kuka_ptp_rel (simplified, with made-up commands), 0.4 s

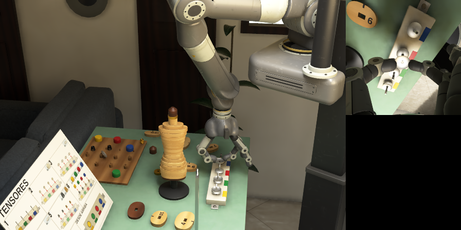R joints -64 73 -24 140 130 44 28, 266 119 72, 0 0 -100, -64 -77 0, 21, tips 0 -25 158, 30 95 176, 0 20 160, -30 95 176. Torso joints 971. Base. Camera -520 1336 981, 56 -69 -45, -78 -63 -1

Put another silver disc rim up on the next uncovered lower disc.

PTP_REL {A1 -0.02, A2 1.54, A3 0.37, A4 -0.96, A5 0.65, A6 0.58, A7 -0.30}
GRIP(6.4)
